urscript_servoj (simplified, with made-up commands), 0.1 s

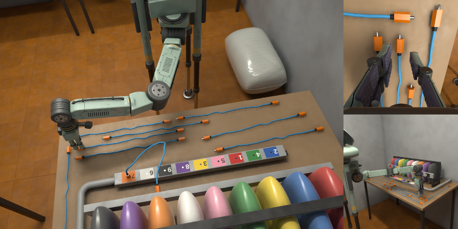R joints 15 87 74 73 -82 -98 2, 624 -497 66, 0 -10 -99, -100 -4 1, 30. Torso joints 599. Base. Camera 1200 -120 1078, -53 4 -85, 16 99 -5
servoj([0.2605, 1.5146, 1.2906, 1.2654, -1.4385, -1.7191, 0.0307])
rq_move(191)
set_torso([0.599])
set_base([0.000, 0.000, 0.0000])

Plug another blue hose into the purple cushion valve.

servoj([0.2572, 1.5082, 1.2936, 1.2700, -1.4343, -1.7147, 0.0354])
set_base([0.000, 0.000, 0.0001])
